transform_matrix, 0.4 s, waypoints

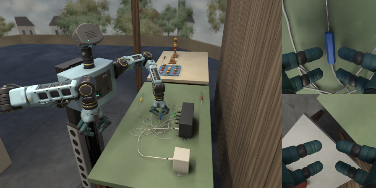R 371 -298 315, 0 -1 -100, 41 91 -1, 18, tips 19 -17 109, 19 17 109, -19 17 109, -19 -17 109. L 320 330 23, 0 0 -100, 95 30 0, 19, tips 19 19 107, 19 -16 106, -19 -17 106, -19 18 106. Base. Camera 935 -742 853, -52 72 -47, 83 56 -5
right matrix: -0.911 0.412 -0.002 0.371 0.412 0.911 -0.006 -0.298 0.000 -0.006 -1.000 0.315; gripper: 0.018; thumb: 0.019 -0.017 0.109; index: 0.019 0.017 0.109; middle: -0.019 0.017 0.109; ring: -0.019 -0.017 0.109
left matrix: -0.300 0.954 0.001 0.320 0.954 0.300 0.002 0.330 0.001 0.001 -1.000 0.023; gripper: 0.019; thumb: 0.019 0.019 0.107; index: 0.019 -0.016 0.106; middle: -0.019 -0.017 0.106; ring: -0.019 0.018 0.106
base: 0.000 0.000 0.000

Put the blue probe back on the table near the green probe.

right matrix: -0.911 0.412 -0.002 0.372 0.412 0.911 -0.005 -0.299 0.000 -0.006 -1.000 0.315; thumb: 0.019 -0.016 0.109; ring: -0.019 -0.018 0.109
left matrix: -0.300 0.954 -0.003 0.288 0.954 0.300 0.001 0.338 0.002 -0.002 -1.000 0.111; gripper: 0.028; thumb: 0.019 0.022 0.109; index: 0.019 -0.022 0.109; middle: -0.019 -0.022 0.109; ring: -0.019 0.022 0.109
base: -0.001 0.000 0.000
